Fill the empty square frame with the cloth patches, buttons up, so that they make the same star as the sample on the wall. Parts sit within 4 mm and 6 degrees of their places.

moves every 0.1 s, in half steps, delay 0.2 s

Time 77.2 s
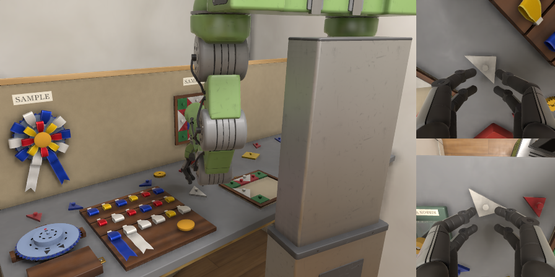C518 R616636582500600500424500435032t518476646i518524646m482524647r482476647e600585507 L490636539499600501403499526032t518524646i518476646m482476647r482524646e503592465

hold
L501514497t500496500i500504500m500505500r500496500
L501530497498500501500
L501530497t500496500m500505500r500496500
L501520497t500496500i500504500m500505500r500496500
L499510498t500496500m500505500r500496500
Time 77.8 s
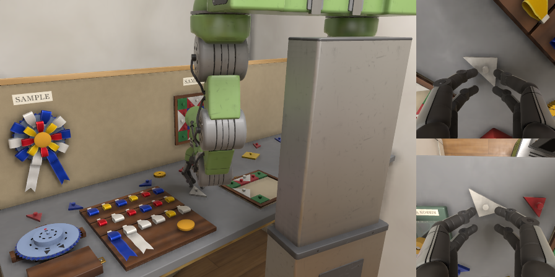C518 R616636582500600500424500435032t518476646i518524646m482524647r482476647e600585507 L490640539499600500403499526026t518521646i518479646m482480647r482521646e503592465

Lt500496500i500504500m500505500r500496500
Lt500496500i500504500m500505500r500496500
Lt500496500i500504500m500505500r500496500
Lt500496500i500504500m500505500r500496500
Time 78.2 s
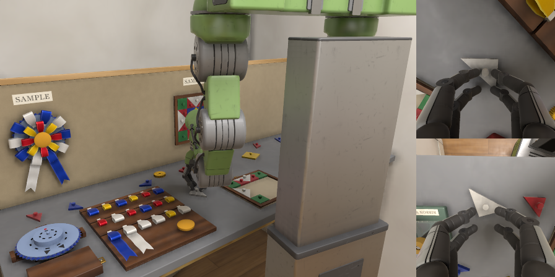C518 R616636582500600500424500435032t518476646i518524646m482524647r482476647e600585507 L490642539499600500403499526017t518516646i518483646m482485647r482516646e503593464

Lt500496500i500504500m500505500r500495500
L501500497t500501500i500499500m500505500r500495500
Lt500501500m500505500r500495500
Lm500504500r500495500
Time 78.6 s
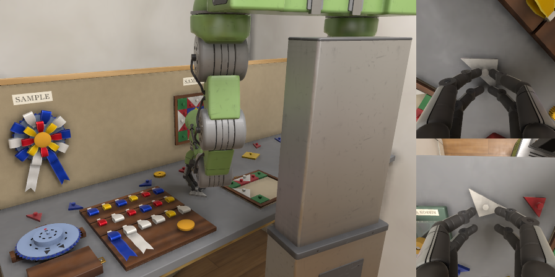C518 R616636582500600500424500435032t518476646i518524646m482524647r482476647e600585507 L490642539499600500403499526011t518512647i518486647m482491647r482511646e503593464

Lr500495500
Lt500497499i500504499m500505498r500496498
Lt500492497i500511496m500511494r500490495
Lt500498500i500501500m500502499r500497499
L499498498t500497499i500503499m500507497r500494498
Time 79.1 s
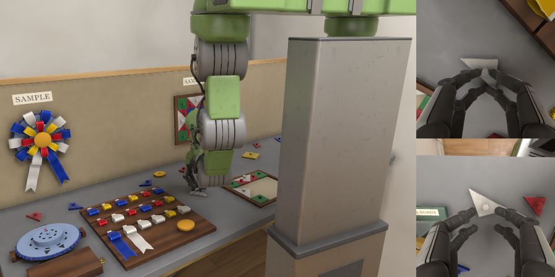C518 R616636582500600500424500435032t518476646i518524646m482524647r482476647e600585507 L490642539499600500403499526012t518513647i518485646m482494647r482507647e503593464

L499496498t500493497i500510496m500513494r500488495
L499486498t500489495i500516493m500518491r500482491
L504474498
L517460503i500515494
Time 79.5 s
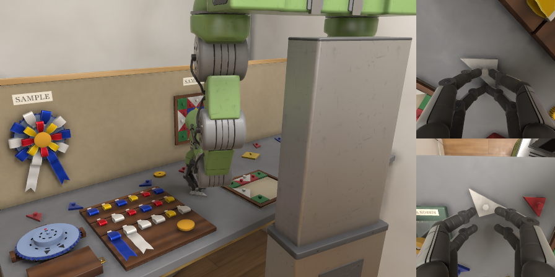C518 R616636582500600500424500435032t518476646i518524646m482524647r482476647e600585507 L490642539499600500403499526010t518511646i518486646m482495647r482507647e503593464

L538450510500498500500
L567450519499496498500
L591460527499496498500
L607476533499494498500
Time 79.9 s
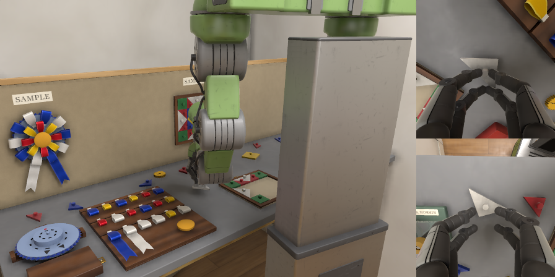C518 R616636582500600500424500435032t518476646i518524646m482524647r482476647e600585507 L494634540499600500403499525008t518511646i518487645m482495647r482506646e504591466

L614490534501494497500
L617500535501494497500
L617504535501494497500
L614506534502494499500
